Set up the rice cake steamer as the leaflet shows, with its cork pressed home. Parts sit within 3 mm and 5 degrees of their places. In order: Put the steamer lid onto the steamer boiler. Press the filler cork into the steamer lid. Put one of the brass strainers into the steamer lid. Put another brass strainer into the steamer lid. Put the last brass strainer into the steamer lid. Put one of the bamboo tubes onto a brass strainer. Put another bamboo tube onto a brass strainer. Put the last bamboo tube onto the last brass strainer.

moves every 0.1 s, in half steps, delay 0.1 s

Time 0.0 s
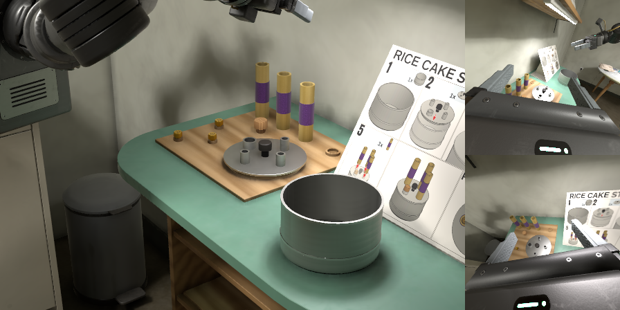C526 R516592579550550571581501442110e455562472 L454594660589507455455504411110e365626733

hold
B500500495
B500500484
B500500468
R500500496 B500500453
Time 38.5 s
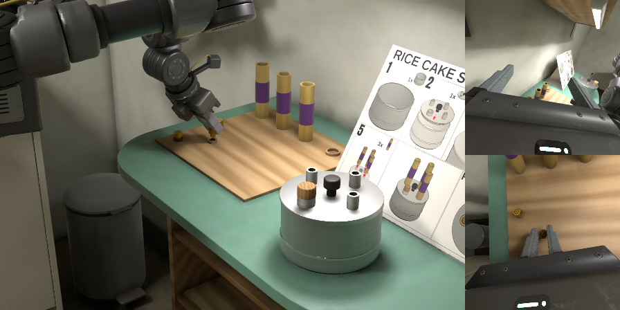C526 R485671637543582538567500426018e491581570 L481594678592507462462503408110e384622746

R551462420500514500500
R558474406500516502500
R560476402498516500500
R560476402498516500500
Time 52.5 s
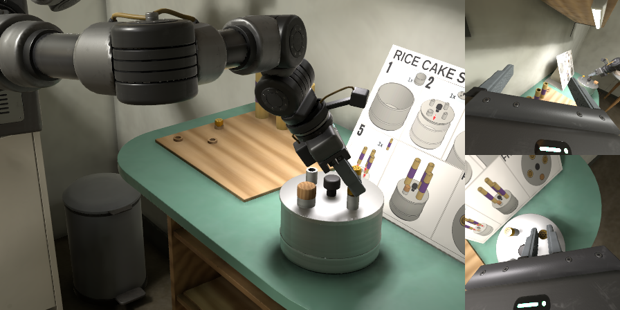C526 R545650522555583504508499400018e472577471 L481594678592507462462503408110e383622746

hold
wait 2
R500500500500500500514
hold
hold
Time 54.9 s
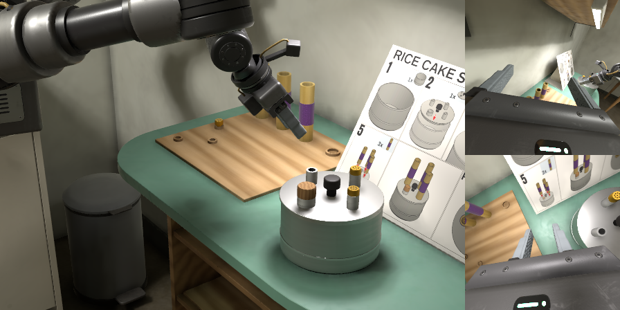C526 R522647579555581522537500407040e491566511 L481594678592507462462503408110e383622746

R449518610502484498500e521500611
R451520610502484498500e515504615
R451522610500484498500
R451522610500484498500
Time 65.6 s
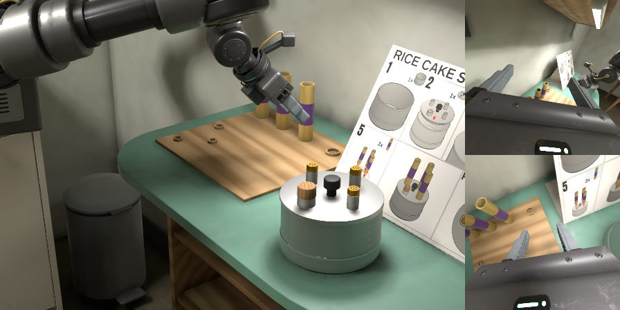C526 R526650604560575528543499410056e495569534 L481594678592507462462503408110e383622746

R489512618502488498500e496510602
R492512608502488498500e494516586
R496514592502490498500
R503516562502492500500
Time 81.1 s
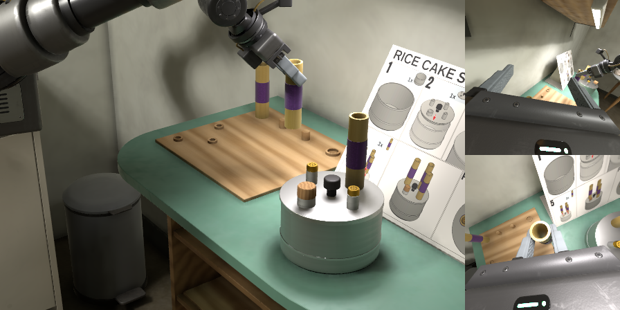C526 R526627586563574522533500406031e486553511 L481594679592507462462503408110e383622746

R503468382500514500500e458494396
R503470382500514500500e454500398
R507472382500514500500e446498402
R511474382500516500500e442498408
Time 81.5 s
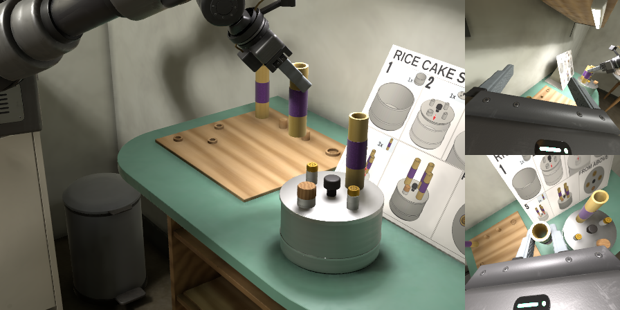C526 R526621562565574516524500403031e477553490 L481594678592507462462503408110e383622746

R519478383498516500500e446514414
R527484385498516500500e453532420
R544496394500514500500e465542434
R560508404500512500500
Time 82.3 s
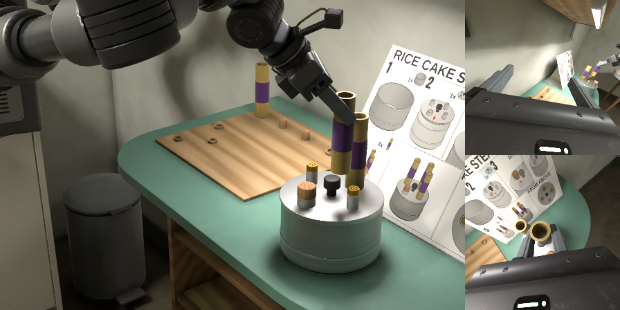C526 R543621524566575504506500400031e466565469 L481594678592507462462503408110e383622746

R510514492
hold
hold
hold
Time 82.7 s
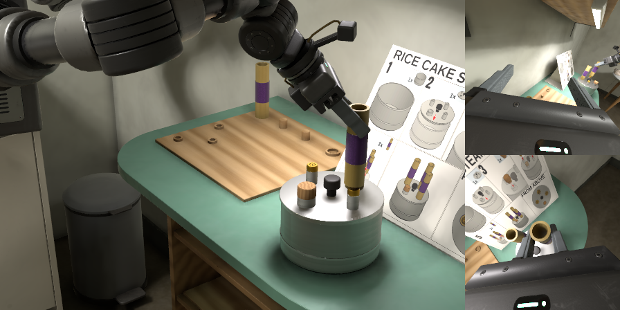C526 R545623522567574502504499400031e467566470 L481594678592507462462503408110e383622746

R504506500
R506514498
R506518498
R502520498
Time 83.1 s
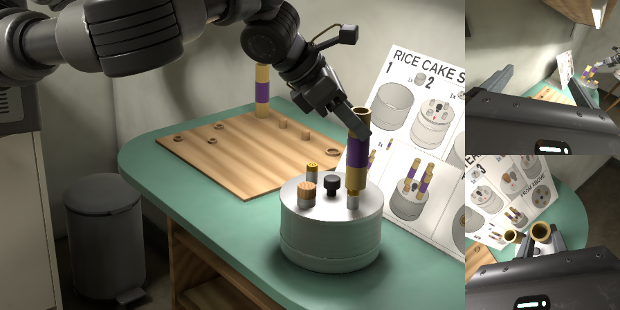C526 R546625522567574502504499400031e467567470 L481594678592507462462503408110e383622746

R500530500
R498542500
R500556498
R502566496
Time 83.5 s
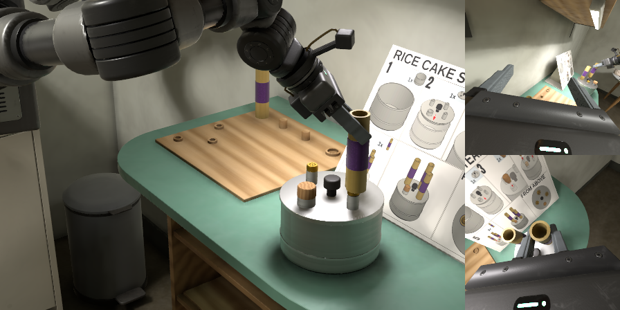C526 R545630522568573502504499400031e468570469 L480594679592507462462503408110e383622746

R508538496
hold
hold
R498498502500500500500
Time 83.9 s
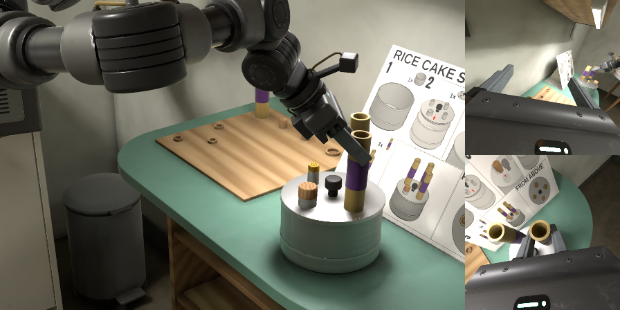C526 R546634522567574503504499400031e468572469 L481594678592507462462503408110e383622746

hold
hold
R500498500500500500515
hold
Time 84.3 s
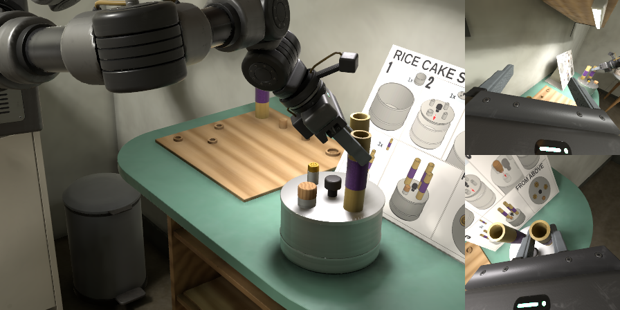C526 R546634522567574503504500400031e468571469 L481594678592507462462503408110e383622746

hold
hold
hold
hold
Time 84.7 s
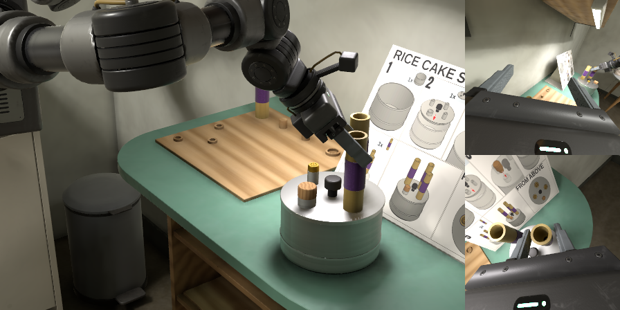C526 R546634522567574503504500400046e468571469 L481594678592507462462503408110e383622746

R498500500
hold
hold
hold
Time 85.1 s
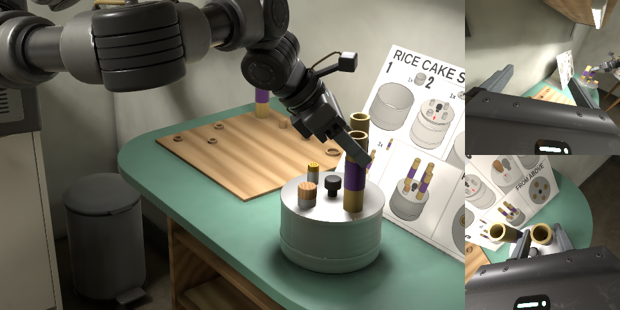C526 R546634522567574503504500400046e468571469 L481594678592507462462503408110e383622746

hold
R498498500
R492488500
R484476499
R470454501
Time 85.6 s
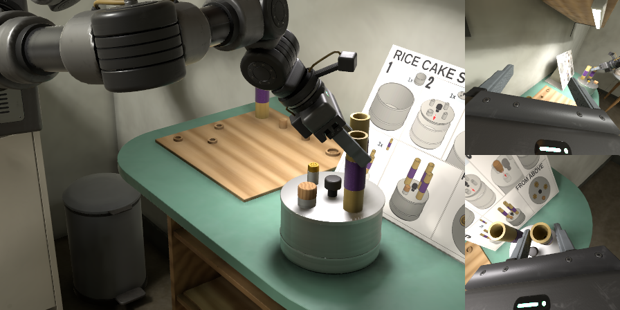C526 R545633522567574503504500400046e467571468 L481594678592507462462503408110e383622746

R456442508500498500500
R448446542500494500500
R447464578500490500510e515452535
R452478602500486500500e528444557
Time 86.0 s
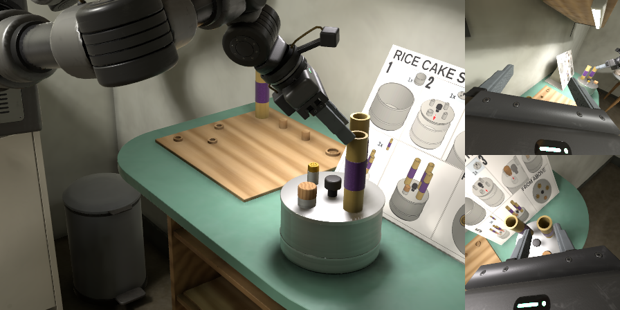C526 R537623527567574505507500400046e467565470 L481594678592507462462503408110e383622746

R453484610498484502500
R451486612498484502500
R453490610500484502500
R457498610502486500500e536454590
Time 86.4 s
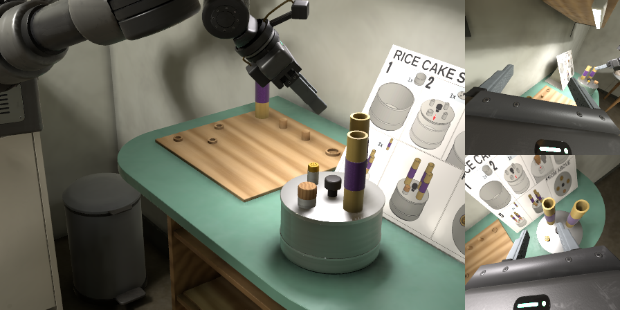C526 R527620548566574511517499402056e474554485 L481594678592507462462503408110e384622746

R461506612502486500500e534458599
R463514613500484502500e534466605
R467518613500484502500e532480603
R471522615500482500500e532488607
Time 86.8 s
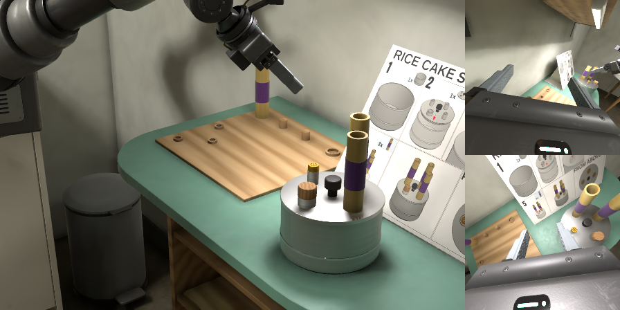C526 R520621571564575518527499404056e481547506 L481594678592507462462503408110e383622746

R473528613500482500500
R475532611500484500500
R477536611502484500500
R479538611500484500500
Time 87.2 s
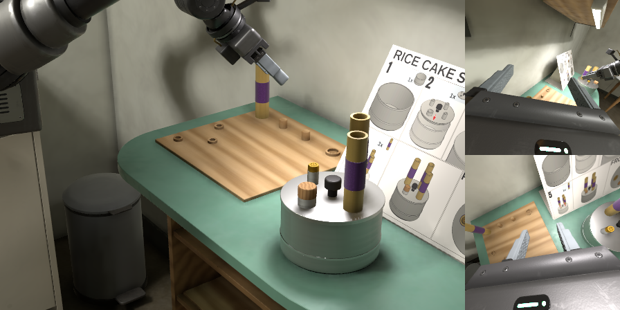C526 R514627594562575525538499407056e486548528 L481594678592507462462503408110e383622746

R479540609500484500500e514524599
R479540609500484500500e508526596
R479538609502484500500e504530592
R479538609502484500500
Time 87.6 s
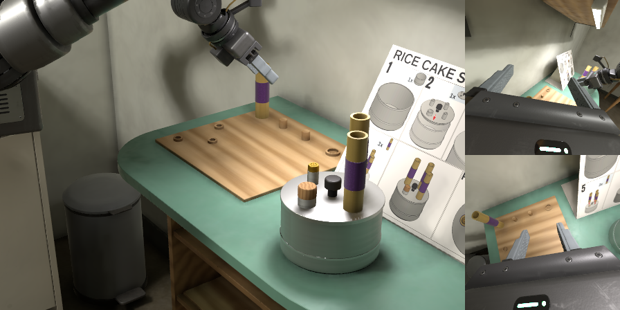C526 R511635616559575531548499412056e489553547 L481594678592507462462503408110e384622746

R479538609500484500500
R479540609500484500500
R479538609500484500500
R479540609502484500500e487542580
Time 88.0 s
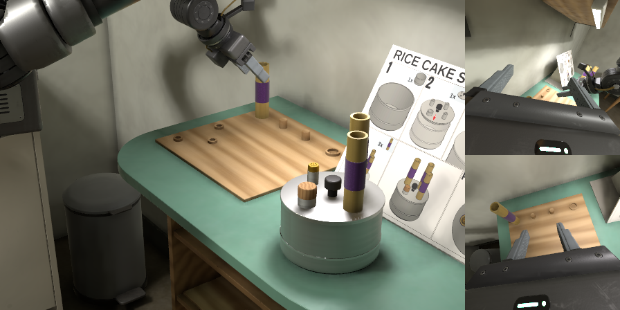C526 R507643638555575537557499418056e488562565 L481594678592507462462503408110e383622746

R482538607502486500500
R486536598502486500500
R493534582500486500500
R500528554500490500500
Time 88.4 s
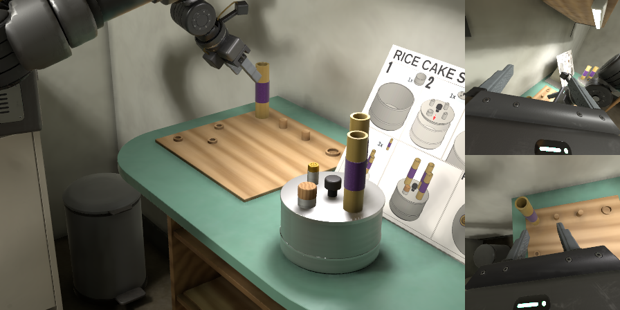C526 R503651659550575542564500424056e485570579 L481594679592507462462503408110e383622746

R507520532
R507510512502498498500
R504504504
hold
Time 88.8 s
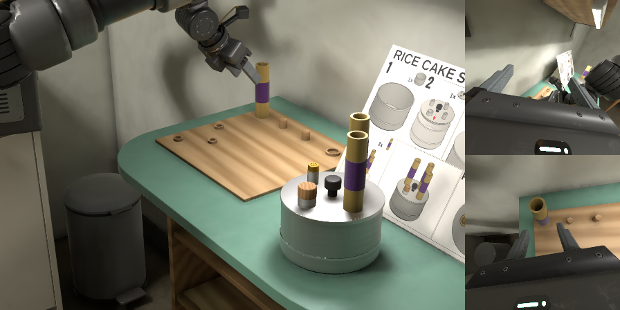C526 R504655665549575544567500426056e484574581 L481594678592507462462503408110e383622746

hold
R508504504
R513510513
R523516521
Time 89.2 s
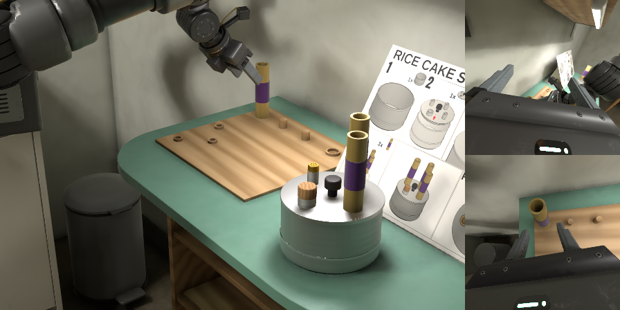C526 R505656666549575544567500426056e484575582 L481594678592507462462503408110e383622746

R529516527
R531512527
R529506527
R525502521
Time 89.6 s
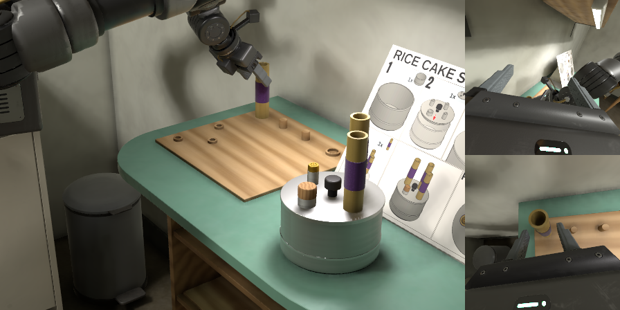C526 R511658672549575544567500426056e483579585 L481594678592507462462503408110e383622746

R517500517
R510500508
hold
hold
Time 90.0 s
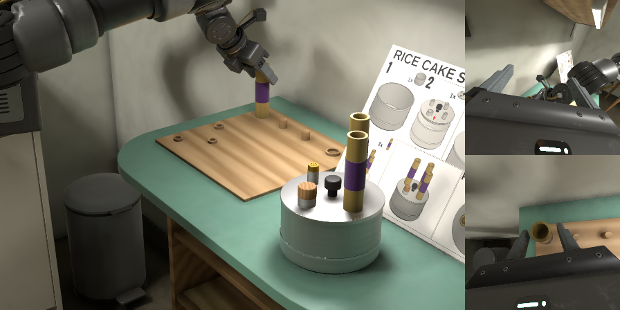C526 R513659674549575544567500426056e482580587 L481594678592507462462503408110e383622746

R500498498500498500460
R500498498500500500460
R500500500500500500460
R500500500500500500460
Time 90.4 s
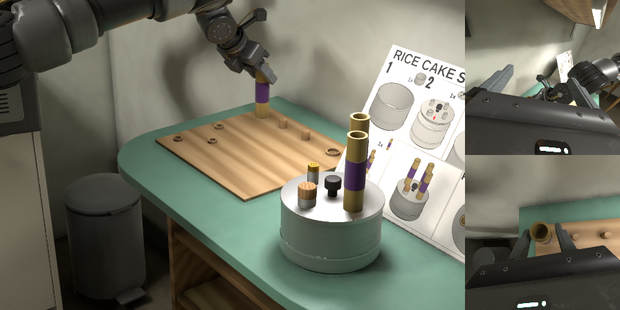C526 R513658674549575545567500426034e482580587 L481594678592507462462503408110e383622746

R500500500500500500466
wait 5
R500486500
R500470498
R500446490
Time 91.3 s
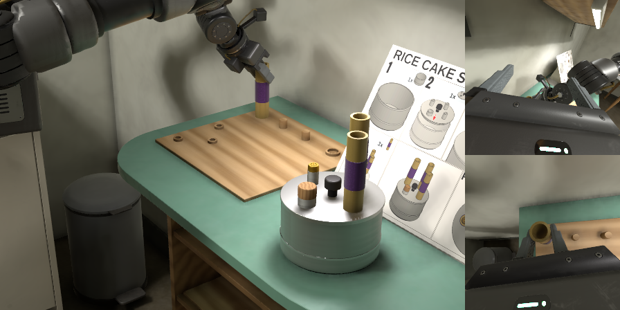C526 R513657674549575545567500426031e482578586 L481594678592507462462503408110e383622746

R503430476500502500500e501444476
R508438440500508500500
R514458406500512500500
R517474387500514500500
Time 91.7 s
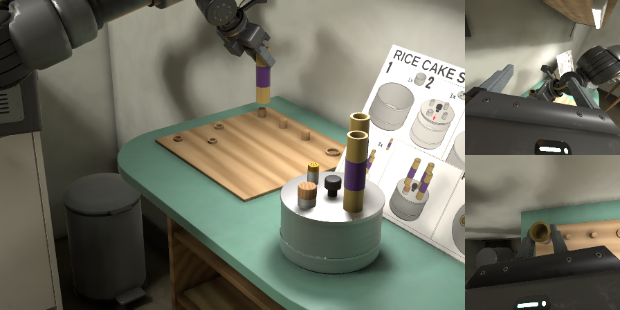C526 R514645666551575543565500424031e485568577 L481594679592507462462503408110e383622746

R519478381500514502500
R517480381498514502500e524466411
R517480381498514500500e518466411
R517480381498514500500e514470410
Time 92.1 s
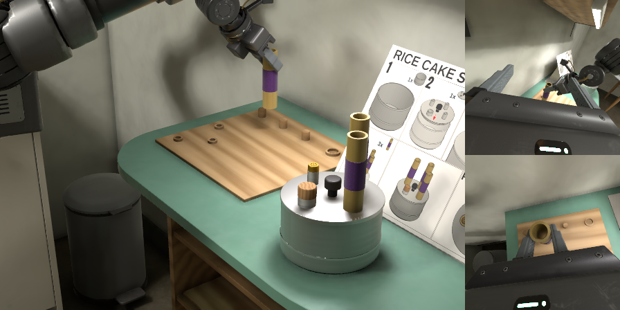C526 R518641643554575538558500418031e490562559 L481594678592507462462503408110e383622746

R517482383500514500500e510474408
R519480381500514500500
R517482381500514502500
R517480381498514502500
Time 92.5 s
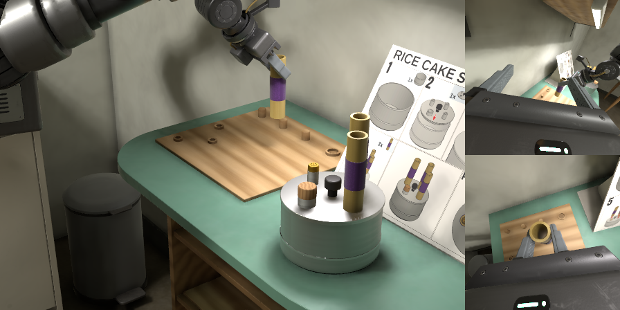C526 R521637620558575533550500413031e491557540 L481594678592507462462503408110e383622746

R517480381498514500500
R517480381500516500500e486484401
R517480381500516500500e480486399
R517478383500516500500e476490401
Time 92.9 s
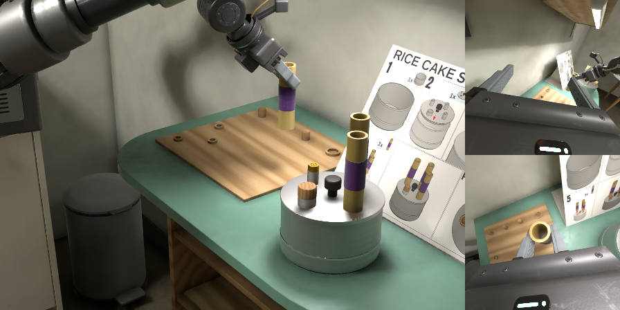C526 R524633596561575527541500409031e489554520 L481594678592507462462503408110e383622746

R517478383498516500500e472496401
R517478385498514500500e468502401
R515476385500514500500e460506396
R515472385500512500500e454510394
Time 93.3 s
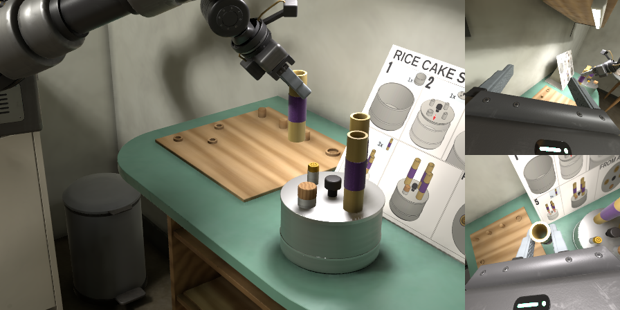C526 R527628572563575521531500405031e482554499 L481594678592507462462503408110e383622746

R515470387500512500500
R514474397500512500500
R512480410500512500500
R509492438498510500500
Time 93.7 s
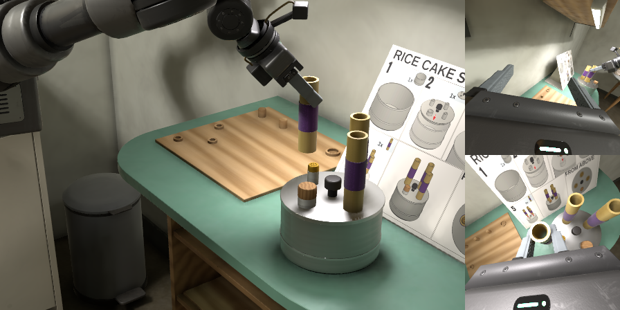C526 R530623551565575516524500403031e473559480 L481594678592507462462503408110e383622746

R505502464498506500500
R503506486
R502504494500502500500
hold
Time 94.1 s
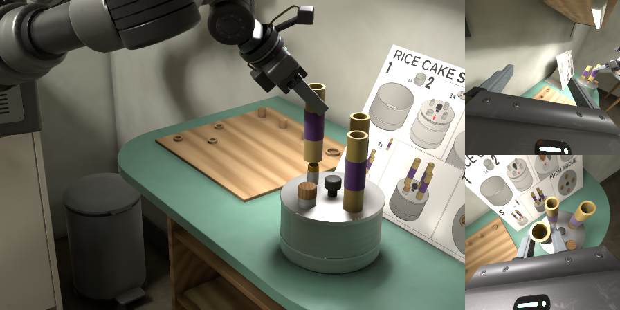C526 R531623544565575513520499402031e471560477 L481594678592507462462503408110e383622746

hold
hold
R500506502
R498514500
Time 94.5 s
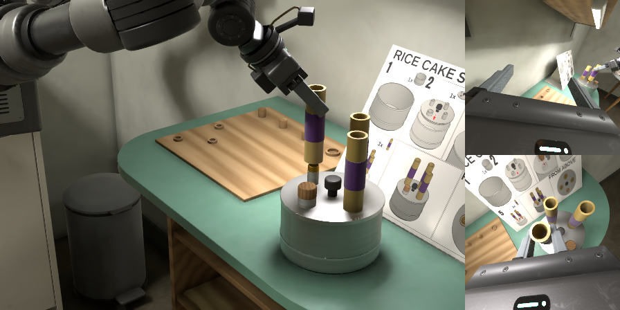C526 R531624544565575513519500402031e472560477 L481594678592507462462503408110e383622746

R498520500
R498522500
R500530500e506508502
R500536500
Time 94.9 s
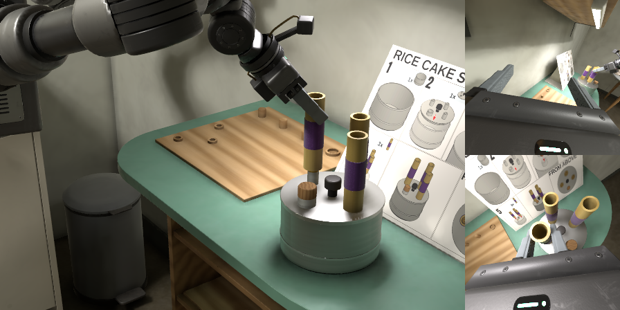C526 R531628544565575513519500402031e473562478 L481594678592507462462503408110e383622746

R500538500
R498532500
R500518500
hold
